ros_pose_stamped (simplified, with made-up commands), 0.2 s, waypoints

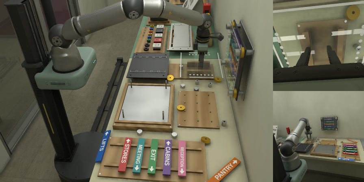R 724 135 48, 0 0 -100, -1 -100 0, 45. Base. Camera 605 -1139 786, -15 79 -59, 99 14 -7
pose: {position: {x: 0.7236, y: 0.1350, z: 0.0479}, orientation: {x: 1.000, y: -0.003, z: -0.001, w: 0.000}}
gripper: {position: 0.0447}
base: {forward: 0.0000, left: 0.0000, turn_left: 0.000}

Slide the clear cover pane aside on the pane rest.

pose: {position: {x: 0.7279, y: 0.1419, z: 0.0439}, orientation: {x: 1.000, y: -0.003, z: -0.002, w: 0.001}}
gripper: {position: 0.0448}
